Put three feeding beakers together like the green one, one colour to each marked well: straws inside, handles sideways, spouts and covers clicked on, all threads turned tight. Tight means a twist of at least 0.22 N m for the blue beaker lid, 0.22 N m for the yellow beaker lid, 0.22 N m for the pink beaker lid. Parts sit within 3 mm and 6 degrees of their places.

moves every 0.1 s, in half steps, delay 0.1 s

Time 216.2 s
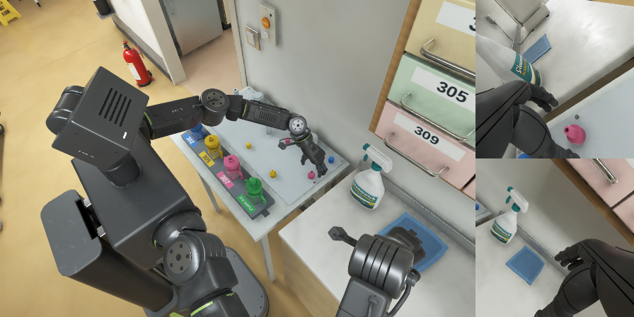C554 R550658294500600500579500561081t513490603i518589604m503590605r489590602l476588586e494646223 L533741400500600499428500569067t513501605i520421606m505421605r492466556l482467550e451665415

hold
hold
hold
L496498499500500500500
hold
R496500501
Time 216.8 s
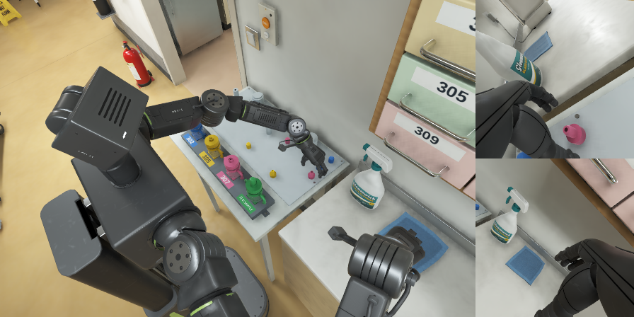C554 R550658294500600500579500561081t513490603i518589604m503590605r489590602l476588586e494646223 L533742400500600500427500568067t513501605i520421606m505421605r492466556l482467550e451665415

R496506501e504510503 Le504498501
R496512499e504518503 L498496500e503498505
R496520499e504524503 Le503502509
R498526500e504528503 Le500504512
R498532502e502534500 Le498508514
R496538501e502540500 Le497510516
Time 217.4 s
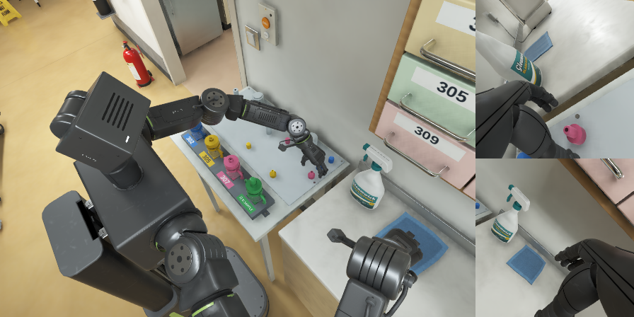C554 R550661294500600500579500561081t513490603i518589604m503590605r489590602l476588586e494650223 L533742400500600500427500568067t513501605i520421606m505421605r492466556l482467550e451665417

R496542501e502544500 Le497512518
R496548499e502550500 Le497512518
R496550499e502552502 Le495514515
R498552500e502552500 L496496499e496514513
R496554501e500552500 Le496516511
